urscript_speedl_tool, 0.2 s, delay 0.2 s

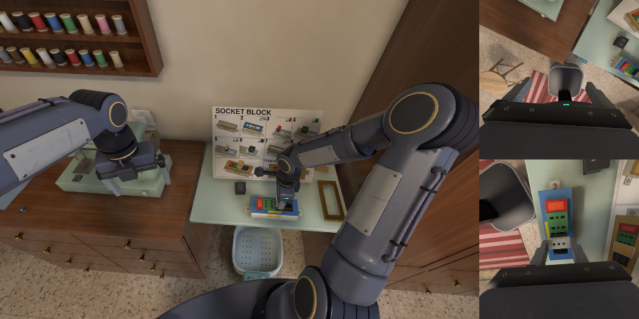R 147 671 386, 0 100 0, 7 0 100, 43. L -240 453 303, 0 100 0, 96 0 28, 110. Base. Camera 1548, 0 76 65, 100 -1 0

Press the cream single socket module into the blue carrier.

speedl(in_tool([-0.004, -0.003, 0.020, 0.01, 0.00, 0.04]), a=5) # right
rq_move(177) # right
speedl(in_tool([0.000, 0.000, 0.000, 0.00, 0.00, 0.00]), a=5) # left
rq_move(0) # left
set_base([0.000, 0.000, 0.00])
